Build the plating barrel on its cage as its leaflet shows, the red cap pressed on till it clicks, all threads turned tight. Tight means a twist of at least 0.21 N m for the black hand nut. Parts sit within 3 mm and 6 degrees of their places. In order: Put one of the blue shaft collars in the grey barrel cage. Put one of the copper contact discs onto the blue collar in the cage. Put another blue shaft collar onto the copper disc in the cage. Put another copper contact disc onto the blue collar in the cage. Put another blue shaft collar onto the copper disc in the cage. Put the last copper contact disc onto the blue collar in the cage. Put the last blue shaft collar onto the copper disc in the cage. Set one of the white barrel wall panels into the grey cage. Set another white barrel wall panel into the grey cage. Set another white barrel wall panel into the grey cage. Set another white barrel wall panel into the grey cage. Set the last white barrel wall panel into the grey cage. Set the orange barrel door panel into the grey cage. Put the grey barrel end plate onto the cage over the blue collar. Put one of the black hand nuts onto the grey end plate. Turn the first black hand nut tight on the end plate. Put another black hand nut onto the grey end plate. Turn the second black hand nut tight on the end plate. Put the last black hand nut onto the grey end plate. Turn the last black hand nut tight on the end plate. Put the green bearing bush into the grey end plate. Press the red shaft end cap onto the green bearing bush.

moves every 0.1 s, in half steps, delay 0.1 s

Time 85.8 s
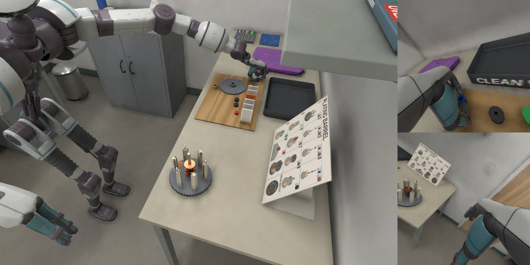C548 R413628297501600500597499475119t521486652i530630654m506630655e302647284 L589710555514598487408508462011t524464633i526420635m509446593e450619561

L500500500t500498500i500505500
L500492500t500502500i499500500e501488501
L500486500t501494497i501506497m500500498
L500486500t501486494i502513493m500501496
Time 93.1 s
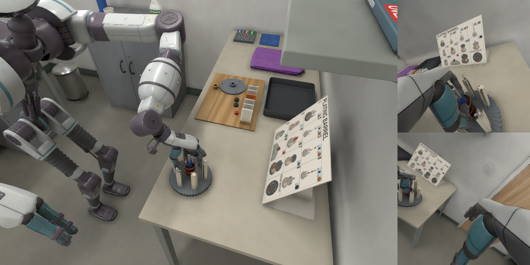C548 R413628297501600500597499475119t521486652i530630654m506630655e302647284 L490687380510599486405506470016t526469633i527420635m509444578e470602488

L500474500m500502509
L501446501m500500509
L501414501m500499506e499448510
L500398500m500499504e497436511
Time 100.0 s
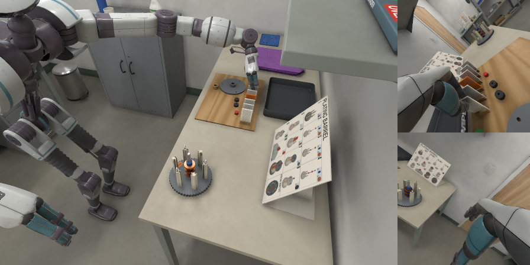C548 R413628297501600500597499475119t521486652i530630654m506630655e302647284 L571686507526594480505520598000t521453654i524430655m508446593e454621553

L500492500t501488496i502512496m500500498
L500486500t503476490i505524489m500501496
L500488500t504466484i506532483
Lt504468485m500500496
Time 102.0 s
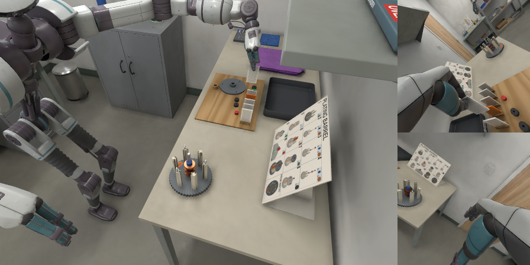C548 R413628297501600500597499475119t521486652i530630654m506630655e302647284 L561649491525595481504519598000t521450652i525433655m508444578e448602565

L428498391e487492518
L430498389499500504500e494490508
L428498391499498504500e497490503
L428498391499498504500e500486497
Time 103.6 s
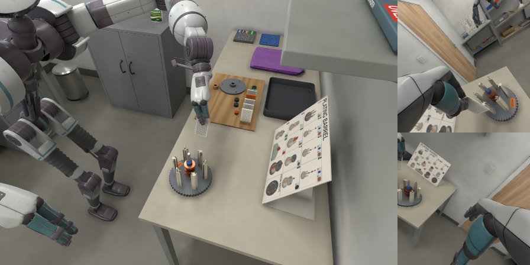C548 R413628297501600500597499475119t521486652i530630654m506630655e302646284 L500648398514598484496517599000t521450652i525433655m508444578e460581539

L472520460t506468485
L489514483
L497506497
hold
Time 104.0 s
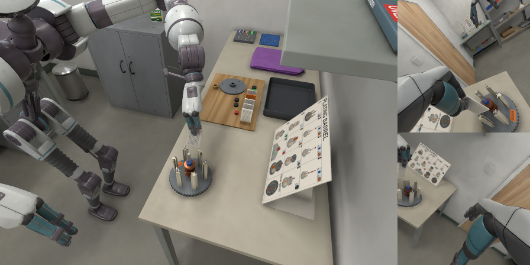C548 R413628297501600500597499475119t521486652i530630654m506630655e302647284 L496651392513598484496516599000t521450653i525433655m508444578e462580534

hold
hold
hold
hold
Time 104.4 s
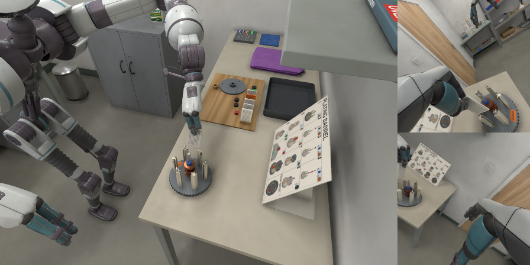C548 R413628297501600500597499475119t521486652i530630654m506630655e302647284 L496651392513598484496517599000t521450653i525433655m508444578e462580534

hold
L497514503
L494528506497498500500
L496532504
L499524501
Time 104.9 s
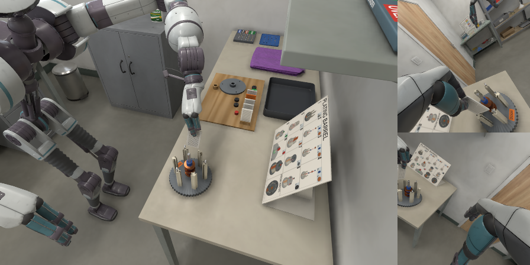C548 R413628297501600500597499475119t521486652i530630654m506630655e302647284 L495655393513598483495518598000t521450653i525433655m508444578e462582535

L499518499
L500514500
L503508500e501496493
L506506500e501496493
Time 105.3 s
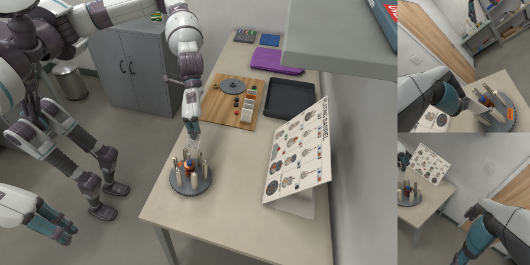C548 R413628297501600500597499475119t521486652i530630654m506630655e302647284 L495658393513598483495518598000t521450653i525433655m508444578e462583534

L506504500e501500496
L503508500501500499500e501506499
L497510500500500494500e500496497
L490512501499500490500
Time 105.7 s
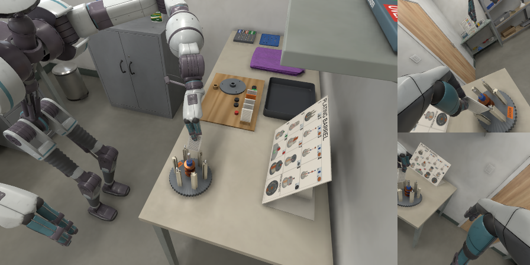C548 R413628297501600500597499475119t521486652i530630654m506630655e302647284 L496660393514598483495517598000t521450653i525433655m508444578e462583534

L483520503497500486500
L482524504496500484500t507468485
L484528504496500487500
L489526503497500492500e500510506
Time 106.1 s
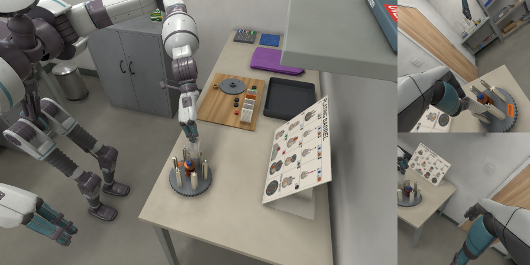C548 R413628297501600500597499475119t521486652i530630654m506630655e302647284 L493664393524595481497520598000t521450653i525433655m508444578e461582535

L493516501
L497506500500500497500
hold
hold
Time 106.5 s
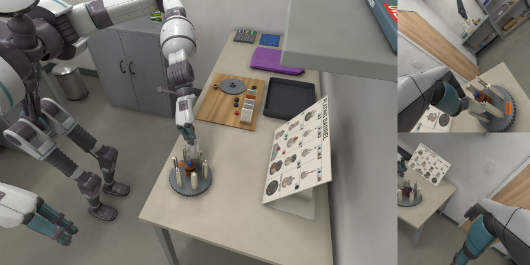C548 R413628297501600500597499475119t521486652i530630654m506630655e302647284 L492667394527594480498521598000t521450653i525433655m508444578e462584536

L500520500
L500542500
L500558500
L500562500
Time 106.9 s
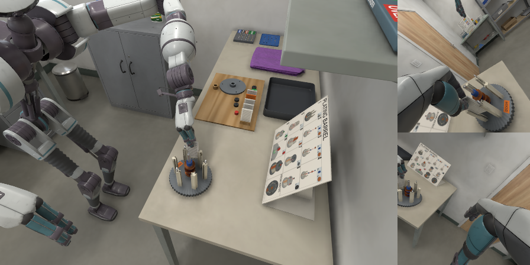C548 R413628297501600500597499475119t521486652i530630654m506630655e302647284 L492673393527594481498521598000t521450653i525433655m508444578e463589535

L499556501
L499544501t505476490i504524489
L497524500t502492497i502509497
L497510500t500501500i499500500
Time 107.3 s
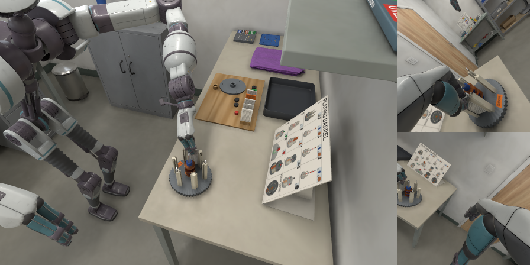C548 R413628297501600500597499475119t521486652i530630654m506630655e302647284 L493684394527594481498521598000t522450653i527433655m508444578e463598535

Li498499500
hold
Lt501500500i500500499
Lt501502499i500498499
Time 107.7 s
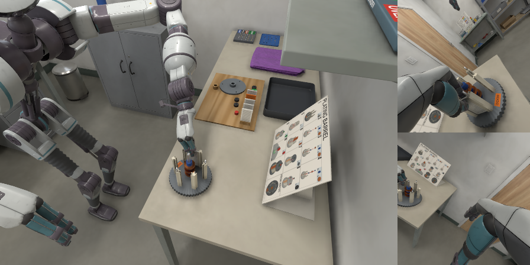C548 R413628297501600500597499475119t521486652i530630654m506630655e302647284 L492684394527594480498521598000t521452653i525430655m508444578e463598535

Lt501507500i499494500m500502503
Lt501508500i499493500m500500505
Lt500506501i499495501m500501506
L500496500t500502500i500499500m500503507e501484493
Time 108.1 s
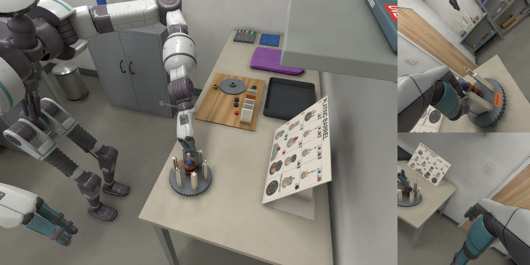C548 R413628297501600500597499475119t521486652i530630654m506630655e302647284 L492684394527594480498521598005t522460653i524424655m508445583e463598535

L500476500m500502506e500468494
L503448500t500499500i500501500m500501505e496452501
L508418511e489432511
L520404526m500500503e482414518
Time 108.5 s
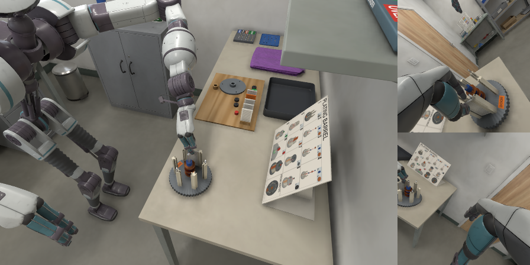C548 R413628297501600500597499475119t521486652i530630654m506630655e302647284 L493674394527594480498521598003t522459653i524424655m508447589e462588536

Re500502500 L541432558501502501500m500499503e473432538
L563468584
L576500602501502501500
L579510605
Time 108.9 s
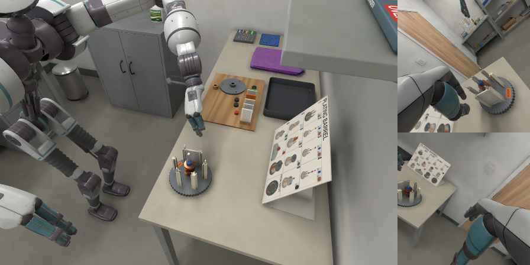C548 R413628297501600500597499475119t521486652i530630654m506630655e302647284 L504665410527594481499520598003t522459653i524424655m508446592e456583548

L579514605500502500500e471572573
L576512602500502500500e471564562
L575512601e474550548
L576510602501502499500e476544541
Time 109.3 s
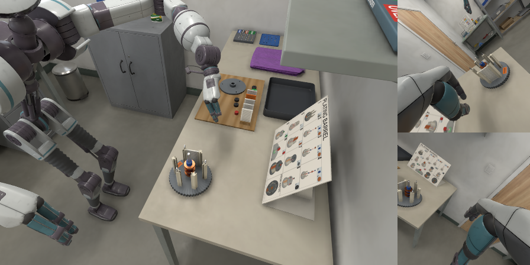C548 R413628297501600500597499475119t521486652i530630654m506630655e302647284 L521667433526594480501521598003t522459653i524424655m508446592e450597562

L577514604e481540530
L575516604503502500500e484536524
L577508601501502499500e489524514
L576514602e496526507
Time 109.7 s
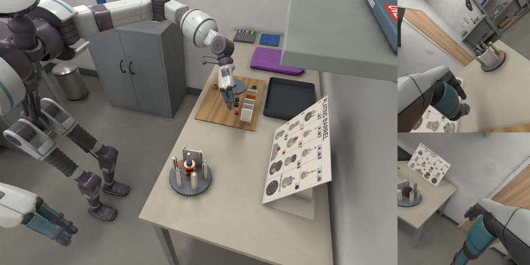C548 R413628297501600500597499475119t521486652i530630654m506630655e302647284 L537670455526594480503520598003t522459653i524424655m508446592e446605567

L577508601500502500500e500522500
L573518602e504522493
L577510601501502499500e506516486
L575514601e516516476
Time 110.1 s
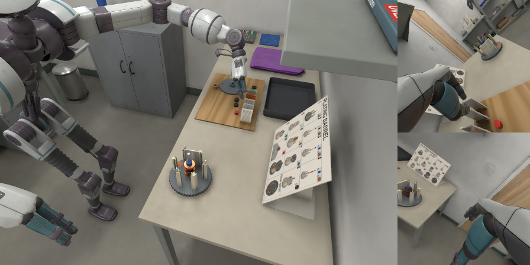C548 R413628297501600500597499475119t521486652i530630654m506630655e302647284 L553672478526594479505521598003t522459653i524424655m508446592e447610566

L572514598e524516468
L566514589503500500500e526516461
L548522562e523514463
L527530533
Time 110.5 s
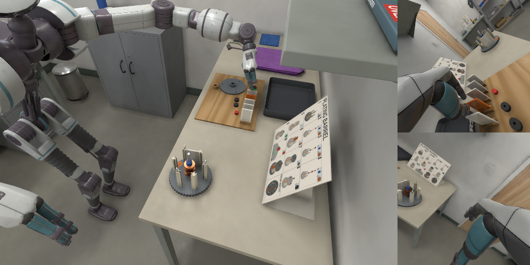C548 R413628297501600500597499475119t521486652i530630654m506630655e302647284 L567675496525594478505521598003t522459653i524424655m508446592e452613559

L511520511504500499500
hold
hold
L500500500
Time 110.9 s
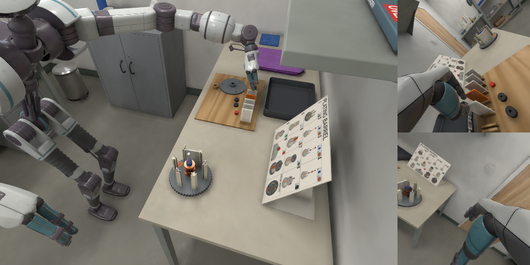C548 R413628297501600500597499475119t521486652i530630654m506630655e302647284 L568678498526594480506520598003t522459653i524424655m508446592e453615557

L500502500500500500500
hold
L500500500
hold
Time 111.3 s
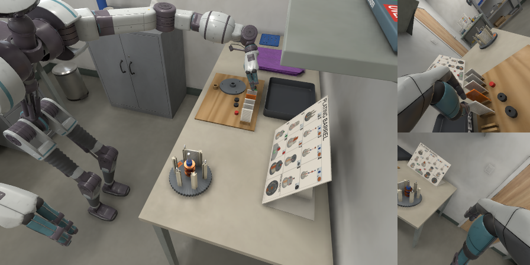C548 R413628297501600500597499475119t521486652i530630654m506630655e302647284 L568678498526594480506520598003t522459653i524424655m508446592e453615557

hold
hold
L501518499
L501534496499498499500
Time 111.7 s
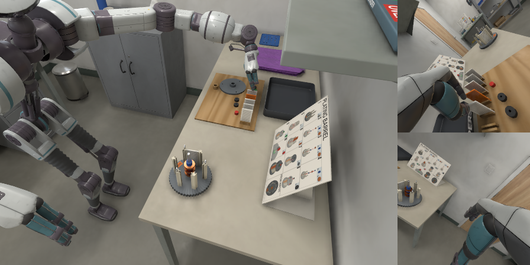C548 R413628297501600500597499475119t521486652i530630654m506630655e302647284 L568679498526594480506520598003t522459653i524424655m508446592e453615557

L501540496
L501530499t500499500i500502500
L499520499t500496500i501505500
L499510499
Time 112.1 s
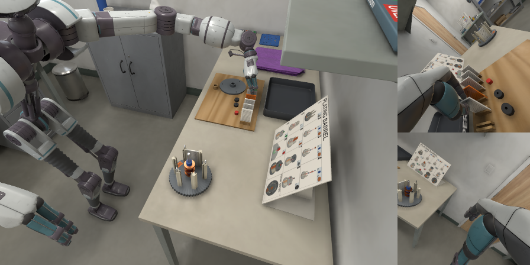C548 R413628297501600500597499475119t521486652i530630654m506630655e302647284 L568686497526594479505520598001t522458653i524426655m508446592e453619556

Lt500496500i501506500
Lt500496500i500505500
Lt500496500i500505500
L501498501t499496500i500504500
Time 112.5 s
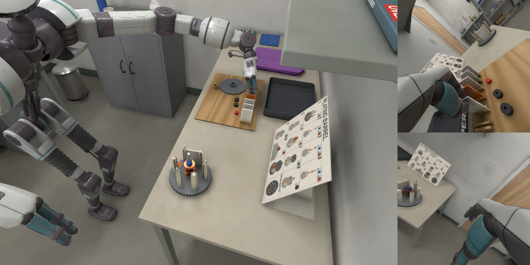C548 R413628297501600500597499475119t521486652i530630654m506630655e302647284 L568686497527594479505520598000t522454653i525432656m508446592e453619556

L500492500t501490496i502513495m500500499
L500486500t503477491i505525489m500500496
L500488500t505467484i507533482
L500494500t505465484i506529483m500500496
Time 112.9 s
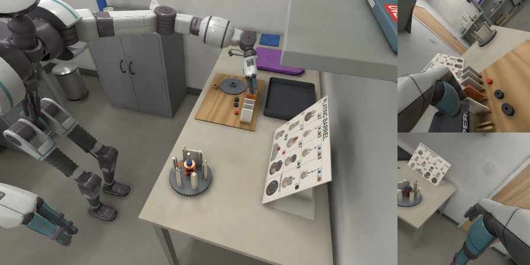C548 R413628297501600500597499475119t521486652i530630654m506630655e302647284 L568684497527594479505520598000t521453653i525436655m509446589e453618556

Lt505465484i507532483m500500496
Lt505467485m500500496
Lm500500496
L500494500
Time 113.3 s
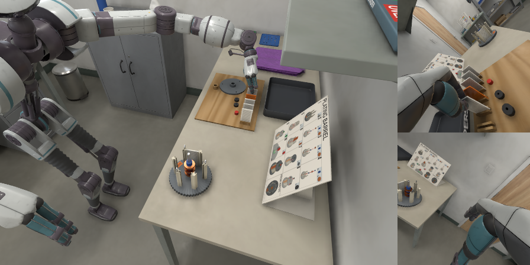C548 R413628297501600500597499475119t521486652i530630654m506630655e302647284 L569684497527594479505520598000t521451652i525434655m509446584e453618556

L500486500i507534483m500500496
L500476500e500484503
L499470499e500480506
L500456500m500499498e499476507
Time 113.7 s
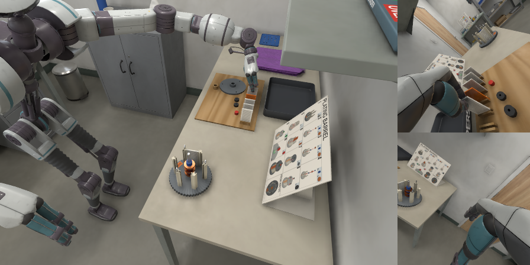C548 R413628297501600500597499475119t521486652i530630654m506630655e302647284 L569679497527594479505520598000t521451652i525435655m509446581e452616557

L499440501e499472510
L501406501e497458511
L497388494e497450511
L482386467e496446516
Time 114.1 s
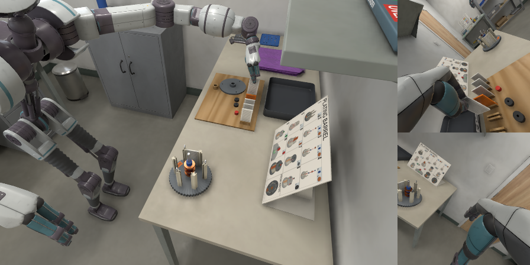C548 R413628297501600500597499475119t521486652i530630654m506630655e302647284 L568661497527594479505520598000t521451652i525435655m509445579e452607559

L464406438500500503500e489452520
L448444411e489468520
L438478392500498503500e489480517
L433492384501498504500e494486508
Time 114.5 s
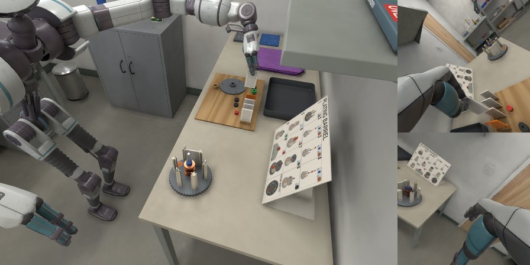C548 R413628297501600500597499475119t521486652i530630654m506630655e302647284 L558648479525595480504519598000t521451652i525435655m509445579e449599564

L431494385e499484501
L430494384500500503500e504482493
L430492384500498503500e509478486
L430494384500498503500e511474477
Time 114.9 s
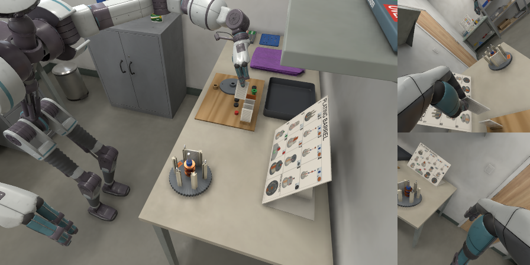C548 R413628297501600500597499475119t521486652i530630654m506630655e302647284 L543647454523596483502517598000t521451652i525435655m509445579e450595562

L433492384500500503500e516476470
L433490384500500503500e521470459
L431504385500498506500e524472453
L434486382t507467486m500499499e521458451
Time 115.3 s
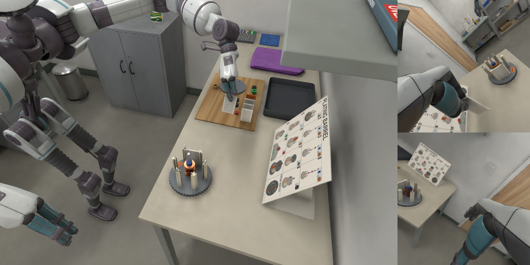C548 R413628297501600500597499475119t521486652i530630654m506630655e302646284 L528645429521596483500517599000t521451652i525435655m509445579e454588554

L428498385501498504500
L430488384e526460435
L431494385500500503500e522456428
L433496387500500503500e522452417
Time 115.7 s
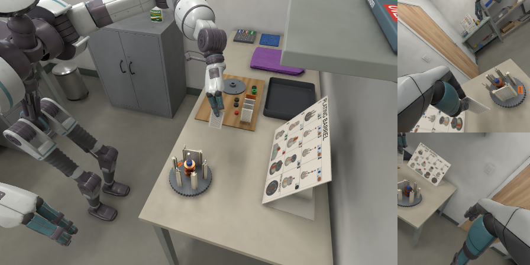C548 R413628297501600500597499475119t521486652i530630654m506630655e302647284 L513644404519597485499516599000t521451653i525434655m509444578e459579539

L431494385501498504500e517450412
L430492384e515450404
L430498387500498503500e512458401
L435504392500498503500e507462402
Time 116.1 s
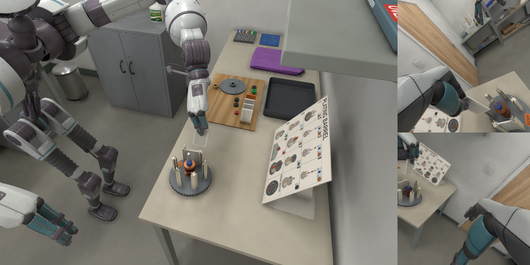C548 R413628297501600500597499475119t521486652i530630654m506630655e302647284 L498643379517598486497515599000t521451653i525434655m509444578e463568519

L444520406e505472408
L463536440e503486432
L485542473500500500500e503500466
L497528497e503506489
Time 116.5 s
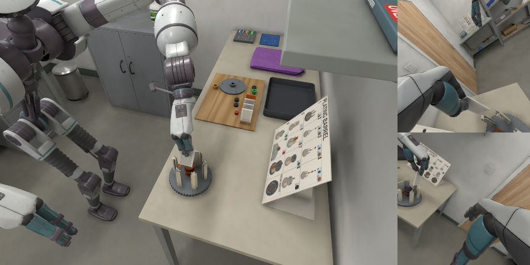C548 R413628296501600500597499475119t521486652i530630654m506630655e302647284 L490649364516598487496514599000t521451653i525434655m509444578e463564504

L500510503e501504499
hold
hold
hold
